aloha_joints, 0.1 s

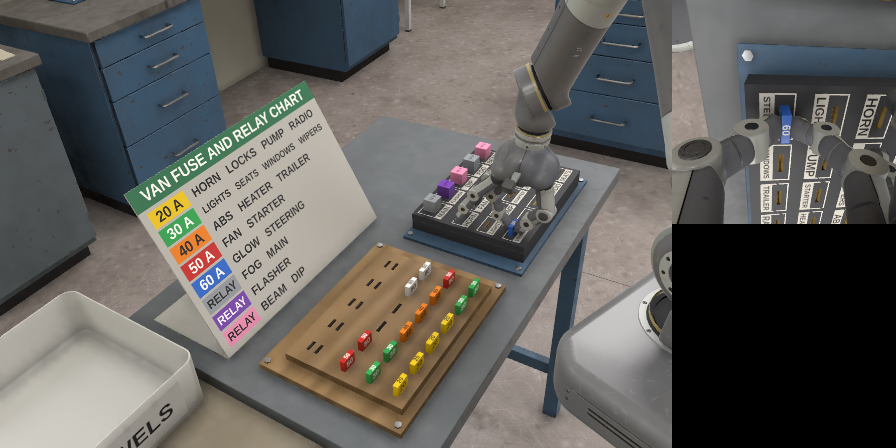R joints 6 17 -14 129 6 35 -60, 468 -118 44, 9 3 -100, 94 33 10, 1, tips 0 -12 174, 30 94 176, 0 13 176, -30 94 176. Torso joints 725. Camera -207 689 799, 69 -43 -58, -58 -81 -9
[0.104, 0.302, -0.237, 2.255, 0.105, 0.612, -1.046, 0.01, 0.000, -0.012, 0.174, 0.030, 0.094, 0.176, 0.000, 0.013, 0.176, -0.030, 0.094, 0.176, 0.725]

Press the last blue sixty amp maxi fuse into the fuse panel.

[0.104, 0.302, -0.236, 2.255, 0.105, 0.611, -1.046, 0.02, 0.000, -0.014, 0.174, 0.030, 0.094, 0.176, 0.000, 0.014, 0.177, -0.030, 0.094, 0.176, 0.725]
